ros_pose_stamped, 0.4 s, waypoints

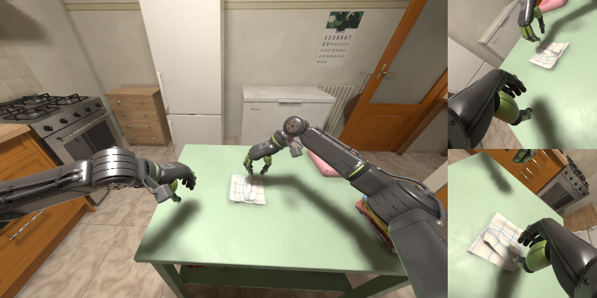R 545 -119 890, 1 -2 -100, 9 100 -2, 26, tips 15 26 124, 21 67 125, 4 69 125, -13 69 121, -27 71 109. L 405 133 931, 7 -5 -100, -85 53 -9, 36, tips 15 -21 124, 21 -72 125, 4 -73 125, -13 -73 121, -28 -75 109. Base. Camera 110 3 1310, 81 2 -58, 2 -100 0
right_pose: {position: {x: 0.5450, y: -0.1185, z: 0.8895}, orientation: {x: 0.047, y: 0.999, z: -0.011, w: 0.007}}
right_gripper: {position: 0.0263}
right_thumb: {thumb_x: 0.0152, thumb_y: 0.0265, thumb_z: 0.1238}
right_index: {index_x: 0.0211, index_y: 0.0670, index_z: 0.1251}
right_middle: {middle_x: 0.0044, middle_y: 0.0685, middle_z: 0.1252}
right_ring: {ring_x: -0.0128, ring_y: 0.0685, ring_z: 0.1213}
right_little: {little_x: -0.0271, little_y: 0.0710, little_z: 0.1090}
left_pose: {position: {x: 0.4052, y: 0.1329, z: 0.9313}, orientation: {x: -0.485, y: 0.874, z: -0.039, w: 0.020}}
left_gripper: {position: 0.0364}
left_thumb: {thumb_x: 0.0154, thumb_y: -0.0212, thumb_z: 0.1241}
left_index: {index_x: 0.0210, index_y: -0.0725, index_z: 0.1251}
left_middle: {middle_x: 0.0042, middle_y: -0.0727, middle_z: 0.1252}
left_ring: {ring_x: -0.0127, ring_y: -0.0726, ring_z: 0.1213}
left_little: {little_x: -0.0279, little_y: -0.0750, little_z: 0.1087}
base: {forward: 0.0000, left: 0.0000, turn_left: 0.000}

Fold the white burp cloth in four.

right_pose: {position: {x: 0.5294, y: -0.0575, z: 0.8657}, orientation: {x: 0.046, y: 0.999, z: -0.010, w: 0.005}}
right_gripper: {position: 0.0273}
right_thumb: {thumb_x: 0.0153, thumb_y: 0.0255, thumb_z: 0.1238}
right_index: {index_x: 0.0208, index_y: 0.0673, index_z: 0.1252}
right_middle: {middle_x: 0.0038, middle_y: 0.0682, middle_z: 0.1258}
right_ring: {ring_x: -0.0120, ring_y: 0.0683, ring_z: 0.1213}
right_little: {little_x: -0.0270, little_y: 0.0708, little_z: 0.1089}
left_pose: {position: {x: 0.4052, y: 0.1330, z: 0.9312}, orientation: {x: -0.485, y: 0.874, z: -0.039, w: 0.020}}
left_thumb: {thumb_x: 0.0153, thumb_y: -0.0206, thumb_z: 0.1243}
left_index: {index_x: 0.0217, index_y: -0.0726, index_z: 0.1256}
left_middle: {middle_x: 0.0042, middle_y: -0.0732, middle_z: 0.1250}
left_little: {little_x: -0.0278, little_y: -0.0750, little_z: 0.1087}
